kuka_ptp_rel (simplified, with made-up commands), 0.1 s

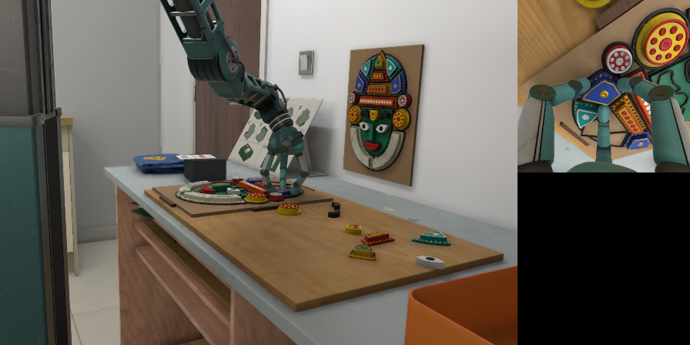R joints -50 35 45 -39 -87 -79, 433 319 44, -1 1 -100, -69 72 1, 44, tips 0 -30 152, 26 15 152, -26 15 152. Torso joints 777. Base. Camera 67 -801 302, 25 95 -18, 97 -25 3

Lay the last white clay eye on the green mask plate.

PTP_REL {A1 0.00, A2 -0.37, A3 1.65, A4 0.03, A5 -0.99, A6 -0.80}
GRIP(46.6)
